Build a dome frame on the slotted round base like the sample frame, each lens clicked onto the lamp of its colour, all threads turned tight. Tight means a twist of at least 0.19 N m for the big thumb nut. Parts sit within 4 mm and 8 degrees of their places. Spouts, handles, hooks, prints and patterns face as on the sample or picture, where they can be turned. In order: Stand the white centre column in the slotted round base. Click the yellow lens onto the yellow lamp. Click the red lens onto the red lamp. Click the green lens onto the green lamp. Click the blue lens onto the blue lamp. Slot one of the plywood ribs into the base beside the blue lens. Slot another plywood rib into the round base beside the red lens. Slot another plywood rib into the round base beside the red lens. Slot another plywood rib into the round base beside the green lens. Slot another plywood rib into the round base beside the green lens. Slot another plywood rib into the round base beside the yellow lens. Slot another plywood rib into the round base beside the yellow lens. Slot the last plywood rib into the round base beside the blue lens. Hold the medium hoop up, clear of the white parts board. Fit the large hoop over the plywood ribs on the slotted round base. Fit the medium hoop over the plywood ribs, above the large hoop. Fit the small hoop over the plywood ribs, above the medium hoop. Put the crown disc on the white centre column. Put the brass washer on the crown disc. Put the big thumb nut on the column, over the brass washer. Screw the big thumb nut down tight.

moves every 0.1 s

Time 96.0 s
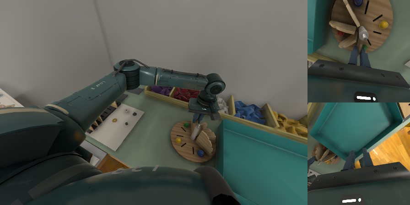C543 R616561264500600500555500417024e626521191 L552606325500600499403500522013e477544332 E526543

hold
hold
L500495500
L500487500
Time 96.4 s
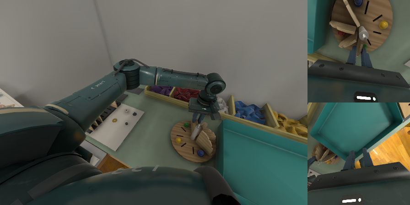C543 R616561264500600500555500417024e626521191 L553605325500600499403500522015e477544332 E526543

L499476501
L497467501500499500500
L491466504500497500500
L481472507500495500500
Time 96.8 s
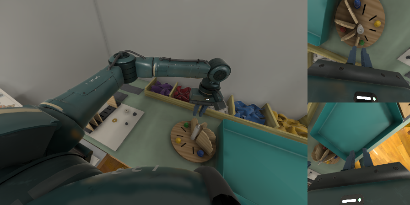C543 R616561264500600500555500417024e626521191 L550592327500600499402500520015e475538332 E526543

L468483512500491500500e469487508
L455492516500487500500
L447498520500482500505
L442500522500479500500
